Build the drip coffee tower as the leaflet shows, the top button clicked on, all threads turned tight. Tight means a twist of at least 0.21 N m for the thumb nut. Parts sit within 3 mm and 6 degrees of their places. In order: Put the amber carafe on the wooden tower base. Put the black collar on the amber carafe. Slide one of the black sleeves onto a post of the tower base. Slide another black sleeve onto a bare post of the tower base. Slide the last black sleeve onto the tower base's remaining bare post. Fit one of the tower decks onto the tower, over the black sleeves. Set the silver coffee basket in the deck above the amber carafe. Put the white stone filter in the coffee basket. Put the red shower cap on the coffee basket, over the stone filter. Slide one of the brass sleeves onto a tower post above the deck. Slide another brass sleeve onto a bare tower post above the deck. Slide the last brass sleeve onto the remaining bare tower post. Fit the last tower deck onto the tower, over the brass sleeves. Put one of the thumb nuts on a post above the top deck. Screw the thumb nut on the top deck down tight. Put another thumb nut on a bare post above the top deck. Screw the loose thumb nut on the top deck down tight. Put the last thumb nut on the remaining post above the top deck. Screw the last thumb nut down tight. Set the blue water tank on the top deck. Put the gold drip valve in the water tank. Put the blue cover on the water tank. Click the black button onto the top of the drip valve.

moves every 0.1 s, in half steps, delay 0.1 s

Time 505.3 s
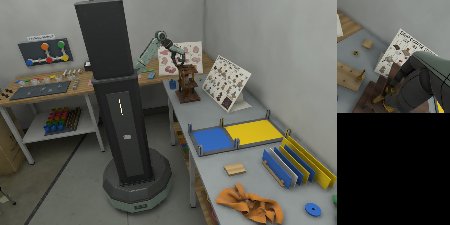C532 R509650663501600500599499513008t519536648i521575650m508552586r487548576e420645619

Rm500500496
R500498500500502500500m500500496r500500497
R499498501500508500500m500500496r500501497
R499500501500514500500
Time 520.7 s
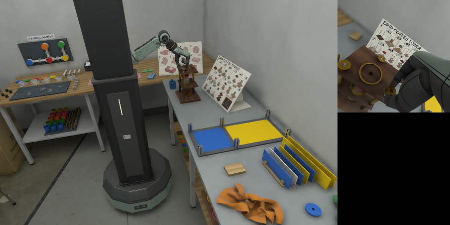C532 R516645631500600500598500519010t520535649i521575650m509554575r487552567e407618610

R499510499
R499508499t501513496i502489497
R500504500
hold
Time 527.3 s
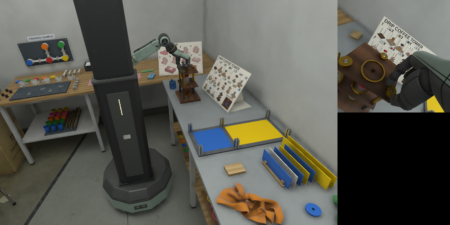C532 R516649631500600500598500519006t508538648i530573651m509554584r487550574e406619610

Rt512507498i493493498
Rt511509498
Rt506500500i497500500
Rt503497500i499503500
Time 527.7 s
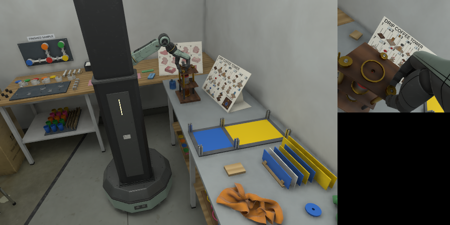C532 R516649631500600500598500519011t519535649i521576651m509554584r487550574e406618610

Rt501496499i499504499
Rt497497499i503503499
Rt490500500i510500500
Rt483505500i515495500
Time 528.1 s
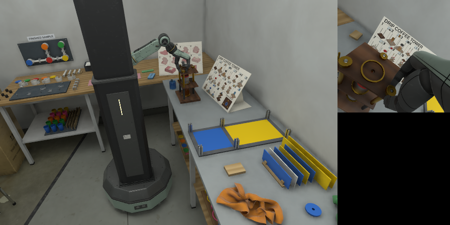C532 R516649631500600500598500519016t519531648i522580650m509554584r487550574e406619610

Rt483509500i515491500
Rt490510500i508491500
Rt500510499i501491499
Rt507510499i495491498
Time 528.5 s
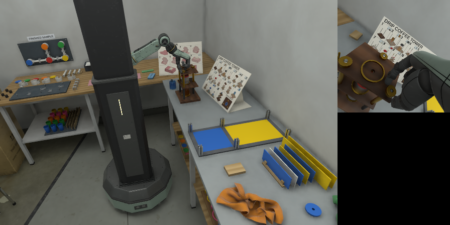C532 R516649631500600500598500519003t501540648i538571650m509554584r487550574e406619610

Rt508509499i494491498
Rt508505500i495494498
Rt509504500i495495498
Rt510504499i495495497
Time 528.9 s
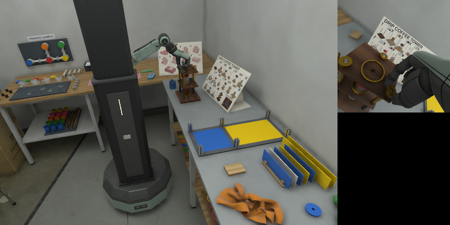C532 R516649631500600500598500519000t504542648i535569650m509554584r487550574e406619610

Rt512504499i494496498
Rt513504498i493495497
Rt513505498i492495497
Rt513507498i493493498
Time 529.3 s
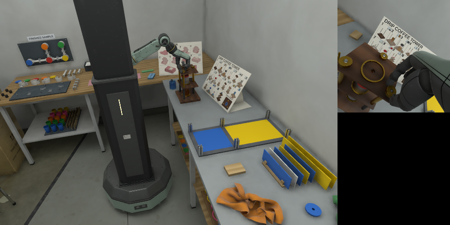C532 R516649631500600500598500519007t510537648i529574650m509554584r487550574e406619610

Rt511508498i495492498
hold
Rt504499499i498502499
Rt502496499i499504499
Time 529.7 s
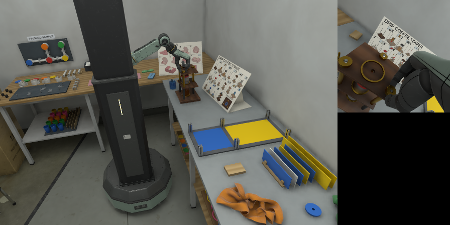C532 R516649631500600500598500519011t520535649i521576651m509554584r487550574e406619610

Rt500496500
Rt493498500i506502500
Rt486503500i513497500
Rt482508500i516493500
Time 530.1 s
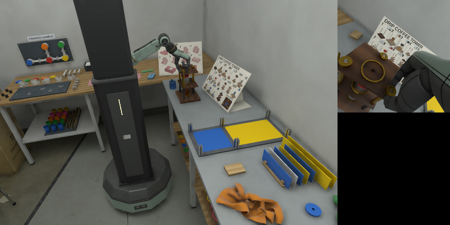C532 R516649631500600500598500519016t517531648i524579650m509554584r487550574e406619610

Rt487510500i512491500
Rt496510500i504491500
Rt504510500i497491499
Rt508509499i494490498
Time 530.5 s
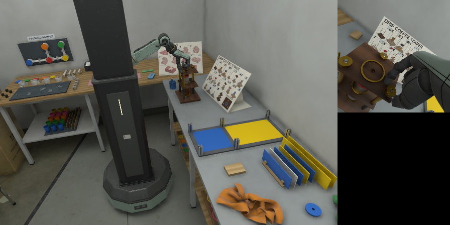C532 R516649631500600500598500519001t502542648i538569650m509554584r487550574e406619610

Rt509506500i495494498
Rt508505499i495494498
Rt509504499i495495497
Rt511504499i494496498
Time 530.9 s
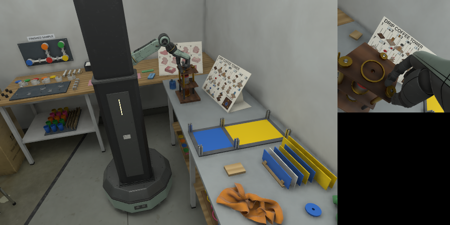C532 R516649631500600500598500519000t504542648i535569651m509554584r487550574e406619610

Rt512504498i493496497
R500500500t513505498i492495497
Rt513506498i493494497
Rt512508498i494493498
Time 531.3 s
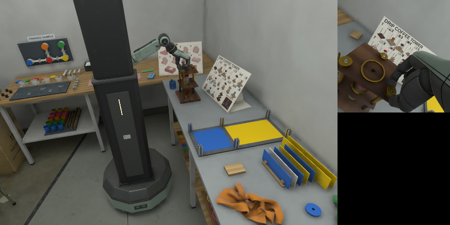C532 R516649631500600500598500519008t512536648i527574650m509554584r487550574e406619610

Rt510509498
Rt505500500i497501500
Rt503497500i499503500
Rt501496500i499504500
